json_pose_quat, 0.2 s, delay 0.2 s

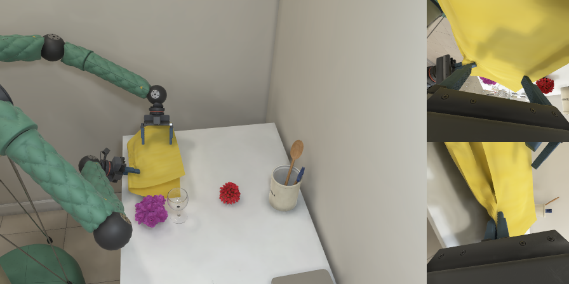R 504 -378 79, 74 -47 -48, 37 -33 87, 2. L 651 -370 145, -52 -39 -76, 66 -74 -7, 110. Camera -340 -1418 1446, 59 44 -67, 60 -80 1
{"right": {"position": [0.504, -0.378, 0.079], "rotation": [0.436, 0.771, 0.384, 0.260], "gripper": 0.002}, "left": {"position": [0.651, -0.370, 0.145], "rotation": [0.092, 0.873, 0.345, -0.332], "gripper": 0.110}}

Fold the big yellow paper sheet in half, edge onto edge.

{"right": {"position": [0.496, -0.373, 0.056], "rotation": [0.544, 0.701, 0.354, 0.296], "gripper": 0.000}, "left": {"position": [0.645, -0.379, 0.090], "rotation": [0.147, 0.851, 0.347, -0.367]}}
